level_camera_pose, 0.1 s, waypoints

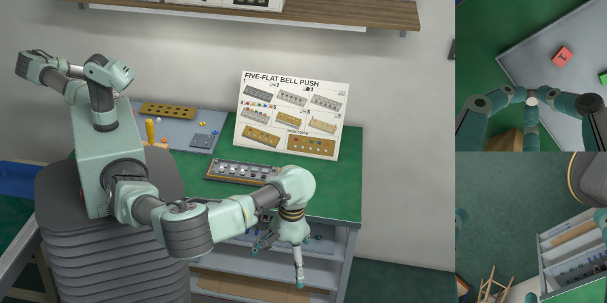R 147 977 872, 0 100 0, -30 0 96, 142, tips 0 -82 147, 71 41 147, -71 41 147. L -468 1194 1760, 0 100 0, 21 0 98, 14, tips 0 16 146, 12 -7 147, -13 -7 147. Base. Camera 1254, 0 60 80, 100 0 0
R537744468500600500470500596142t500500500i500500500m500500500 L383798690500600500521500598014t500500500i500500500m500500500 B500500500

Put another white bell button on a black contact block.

L391794688501600500522499598000t500498499i496502498m505503498 B500500499
